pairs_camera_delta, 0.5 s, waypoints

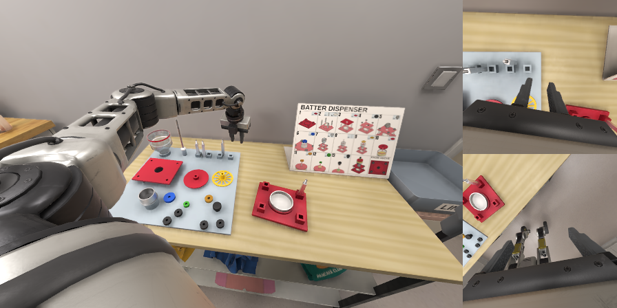R 338 118 172, 0 78 63, 78 40 -49, 110. L 26 -65 685, 9 60 80, 94 21 -27, 31. Base. Head 39 39. Camera 530, 0 -78 -63

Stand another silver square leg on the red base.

R: position x=+0 y=+0 z=+0 | L: position x=-69 y=-27 z=+53 rotation rx=+0.1 ry=-0.1 rz=+0.0 | base forward=+0 left=+0 turn_left=+0.0
